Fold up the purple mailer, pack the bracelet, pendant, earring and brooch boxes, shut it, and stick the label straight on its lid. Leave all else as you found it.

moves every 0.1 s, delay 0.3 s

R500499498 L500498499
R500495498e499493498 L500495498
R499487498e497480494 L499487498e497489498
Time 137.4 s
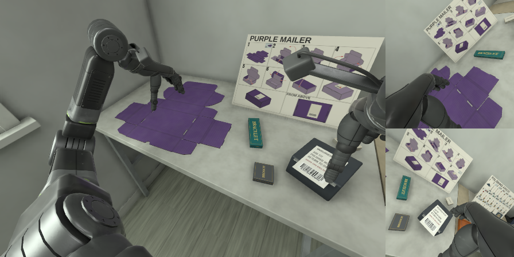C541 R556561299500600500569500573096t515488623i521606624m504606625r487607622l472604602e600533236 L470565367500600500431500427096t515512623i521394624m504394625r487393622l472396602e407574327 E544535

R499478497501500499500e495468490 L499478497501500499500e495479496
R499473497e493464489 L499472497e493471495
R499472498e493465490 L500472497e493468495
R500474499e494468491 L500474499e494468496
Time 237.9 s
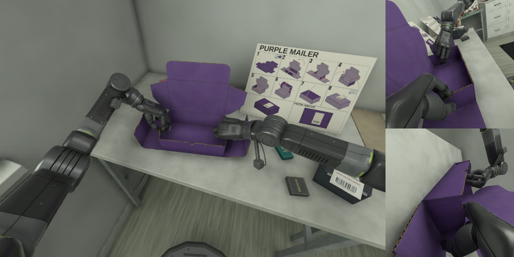C548 R529627361503579562401495511026t515526624i523567625m506567625r490541566l478539560e612577283 L466622361514595472401513493000t515458624i524446627m505446624r490458555l478458550e418591303 E503544

R499479485
R499477485499500500500
R500477485497499501500
R502478489493499503500
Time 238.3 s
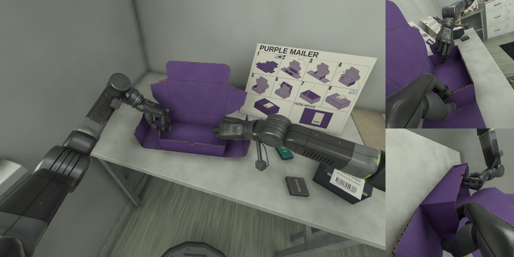C548 R529621356503579562401495511026t515526624i523567625m506567625r490541566l478539560e615575281 L466622361514595472401513493000t515458624i524446627m505446624r490458555l478458550e418591303 E503544

R504479493489499505500
R505481498486499506500e504481502
R507482501484499507500
R507483502483498508500
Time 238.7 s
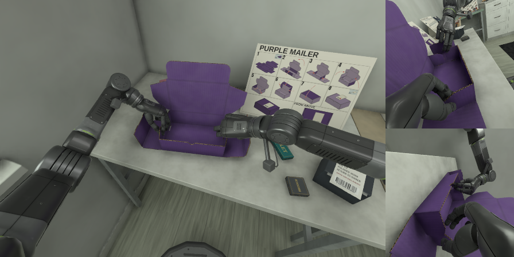C548 R530612351500582557401493511026t515526624i523567625m506567625r490541566l478539560e618570279 L466622361514595472401513493000t515458624i524446627m505446624r490458555l478458550e418591303 E503544

R507484501483498508500
R506483501483498508500
R506484501483498508500
R506485501484499507500
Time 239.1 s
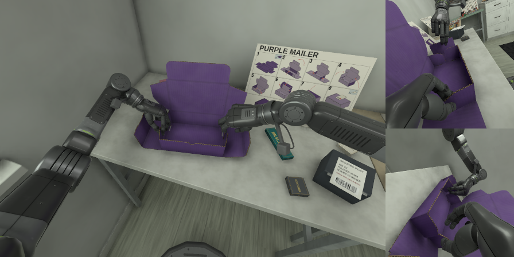C548 R532605350490592537402485511026t515526624i523567625m506567625r490541566l478539560e618565280 L466622361514595472401513493000t515458624i524446627m505446624r490458555l478458550e418591303 E503544

R505486502486499506500
R504489502489499505500
R503492501491499504500
hold
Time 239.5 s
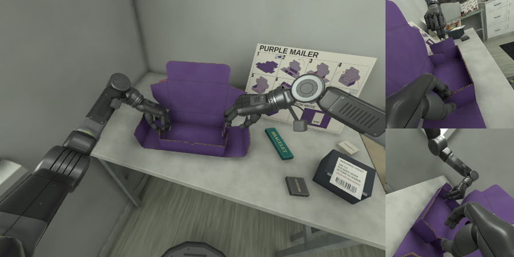C548 R535599349479597514404477513026t515526624i523567625m506567625r490541566l478539560e616565283 L466622361514595472401513493000t515458624i524446626m505446624r490458555l478458550e418591303 E503544

R500498500498500501500
hold
hold
hold
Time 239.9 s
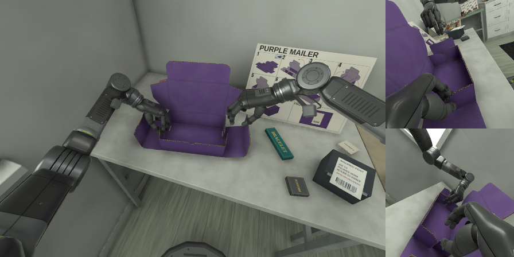C548 R536596349474597504405474514026t515526624i523567625m506567625r490541566l478539560e615565284 L466622361514595472401513493000t515458624i524446626m505446624r490458555l478458550e418591303 E503544

hold
R499500501
R499500502
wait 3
Rt500499500i500501500
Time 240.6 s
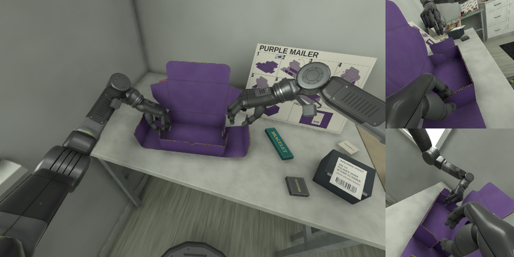C548 R536596349474597504405474515026t515526624i523567625m506567625r490541566l478539560e615565284 L466622361514595472401513493000t515458624i524446626m505446624r490458555l478458550e418591303 E503544

Rt500492501i500510502m500506501r500499504
Rt500479502i499520502m499518502r500499521l502496511
Rt501472501i498531500m498530502r497522548l500507536
Rt501473498i498527497m498525501r497551550l495538546
Rt500481497m498521498r497562530l491566527
Rm499511498r500543506l494550507
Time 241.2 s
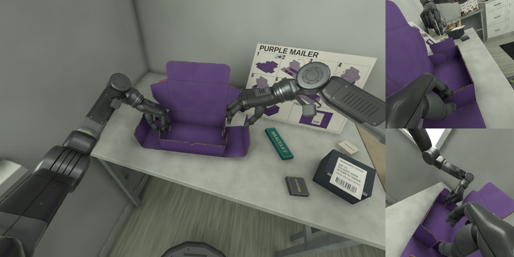C548 R536596349474597504405474515066t515507626i523590628m506586627r490541593l480536577e615565284 L466622361514595472401513493000t515458624i524446626m505446624r490458555l478458550e418591303 E503544

Rr501519498l498526494
Rr501507498l500509496
Rl500505497 L500509500500500500500
Ri500501500 L500510500504500500500
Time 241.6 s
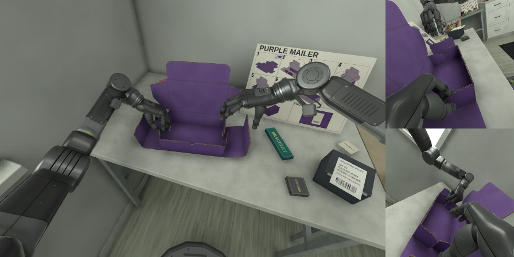C548 R536596349474597504405474515096t515488623i521605624m504606626r487604622l472600605e615565284 L466622361514595472401513493000t515458624i524446626m505446624r490458555l478458550e418591303 E503544

L499510501506499500500
hold
hold
hold
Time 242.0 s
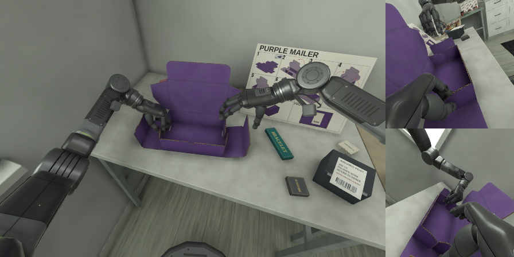C548 R536596349474597504405474515096t515488623i521606624m504606626r488606621l472602603e615565284 L466623361515596479401514494000t515458624i524446626m505446625r490458555l478458550e416593301 E503544

hold
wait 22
R505501498500500503500
R511502495501501507500
R517506493502501512500
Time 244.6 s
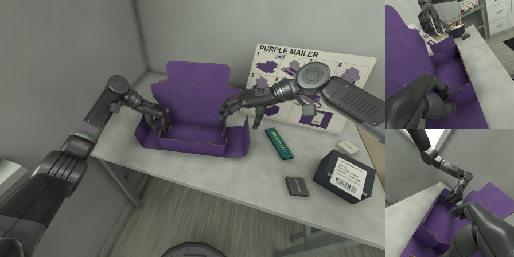C548 R536596349474597504405474515096t515488623i521606624m504606626r488606621l472603603e615565284 L466623361516597479401515493000t515458624i524446626m505446625r490458555l478458550e416594301 E503544

R519512492503502515500e515515474
R516527494503502517500
R510539497503501517500
R502541499502500513500
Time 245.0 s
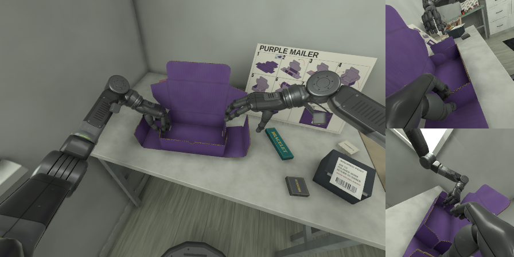C548 R541599346460591507410459515096t515488623i521606624m504606626r488606621l472603603e620570276 L466623361516597479401515493000t515458624i524446626m505446625r490458555l478458550e416594301 E503544

R497536501501500509500
R492528502501500505500
R489525502500500503500e492513503
R487518502
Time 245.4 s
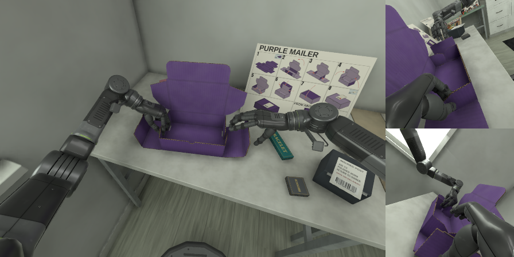C548 R543614346443582510420442514096t515488623i521606624m504606626r488606621l472603603e619582270 L466623361516597479401515493000t515458624i524446626m505446625r490458555l478458550e416594301 E503544

R486512502500500500500
R485502502
R485496502500500498500
R486490503499500496500
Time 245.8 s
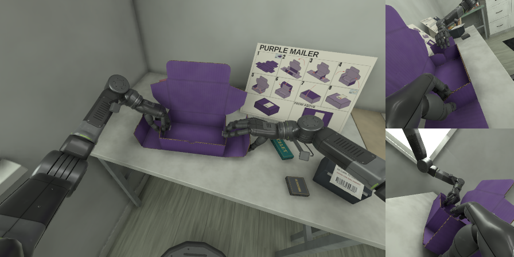C548 R538621346441580511422440514096t515488623i521606624m504606626r488606621l472603603e616586272 L466623361516597479401515493000t515458624i524446626m505446625r490458555l478458550e416593301 E503544

R487487503499500494500
R486486502499500494500t500505502
R486487502499500496500t500506502
R486487502500500499500t500507502
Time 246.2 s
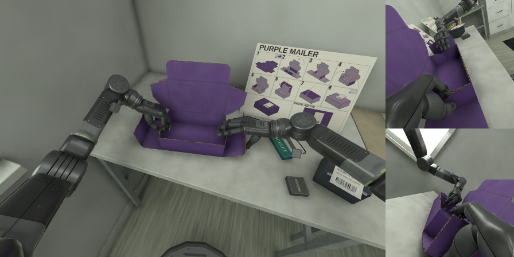C548 R533618347445583510418444515096t515484621i521606624m504606626r488606621l472603603e615584275 L466623361516597479401514493000t515458624i524446626m505446625r490458555l478458550e416593301 E503544

R486488502501500503500t500508503
R488488502501500508500t500507502
R490488501502500513500
R492490501503500517500e494518494
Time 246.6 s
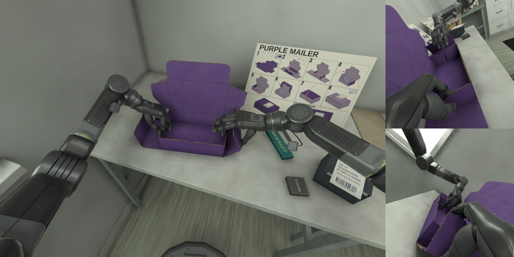C548 R528613348447584510417446515096t515487622i521606624m504606626r488606621l472603603e614581277 L466623361516597479401515493000t515458624i524446626m505446625r490458555l478458550e416593301 E503544

R493491501503500518500e490523493
R491494502502500513500e488522495
R490498502501500506500e489516499
R491499501
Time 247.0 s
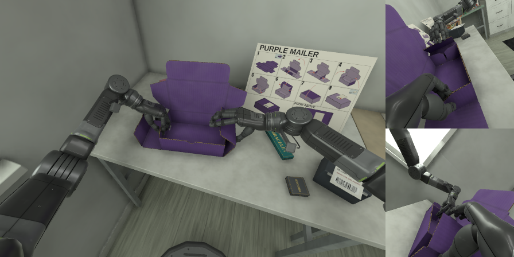C548 R525608348431571513430430513096t515489623i521606624m504606626r488606621l472603603e612588275 L466623361516597479401515493000t515458624i524446626m505446625r490458555l478458550e416593301 E503544

R495500501500500501500
Rt500504501
hold
Rt500504500
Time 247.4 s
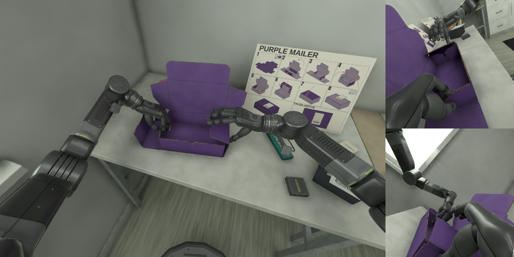C548 R522608348427567513434426512096t515488623i521606624m504606626r488606621l472603603e609592275 L466623362516597479401515493000t515458624i524446626m505446625r490458555l478458550e416594301 E503544

hold
Rt500506502i500491501m500495499r500494500l500496502
Rt500504502i500486501m500489500r500489500l500491504
Ri500486501m500488500r500488500l500490505
Ri500488500m500488500r500488500l500489503
